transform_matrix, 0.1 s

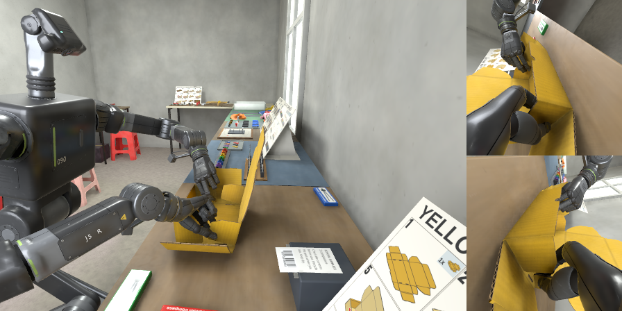R 535 -125 36, 68 5 -74, 5 99 11, 0, tips 12 41 123, 21 52 125, 6 54 124, -10 43 56, -22 42 51. L 494 114 25, 42 -6 -91, -7 99 -9, 0, tips 13 -42 123, 24 -52 125, 8 -54 125, -10 -43 56, -22 -42 51. Base. Camera 631 -732 421, -7 96 -28, 100 7 0
right matrix: -0.735 0.052 0.676 0.535 0.114 0.992 0.048 -0.125 -0.668 0.113 -0.735 0.036; gripper: 0.000; thumb: 0.012 0.041 0.123; index: 0.021 0.052 0.125; middle: 0.006 0.054 0.124; ring: -0.010 0.043 0.056; little: -0.022 0.042 0.051
left matrix: -0.906 -0.074 0.417 0.494 -0.106 0.993 -0.056 0.114 -0.410 -0.095 -0.907 0.025; gripper: 0.000; thumb: 0.013 -0.042 0.123; index: 0.024 -0.052 0.125; middle: 0.008 -0.054 0.125; ring: -0.010 -0.043 0.056; little: -0.022 -0.042 0.051
base: 0.000 0.000 0.000

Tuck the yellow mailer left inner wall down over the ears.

right matrix: -0.683 0.043 0.729 0.529 0.112 0.993 0.047 -0.125 -0.722 0.114 -0.683 0.014; thumb: 0.021 0.075 0.105; index: 0.019 0.033 0.116; middle: 0.005 0.037 0.115; little: -0.021 0.041 0.051
left matrix: -0.907 -0.071 0.416 0.494 -0.101 0.994 -0.049 0.115 -0.410 -0.087 -0.908 0.020; thumb: 0.022 -0.075 0.105; index: 0.019 -0.033 0.116; middle: 0.004 -0.037 0.114; ring: -0.010 -0.042 0.056; little: -0.021 -0.041 0.051
